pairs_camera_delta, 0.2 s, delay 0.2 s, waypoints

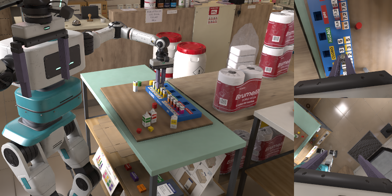R -269 -41 787, -3 89 45, -49 38 -79, 128. L 76 -69 1703, -4 89 45, -92 15 -37, 17. Base. Camera 788, 3 -89 -45

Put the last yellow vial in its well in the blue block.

R: position x=+0 y=+0 z=+0 | L: position x=+0 y=+10 z=+5 rotation rx=+0.1 ry=-0.8 rz=-0.5 grip=-7 | base forward=-1 left=+0 turn_left=+0.0
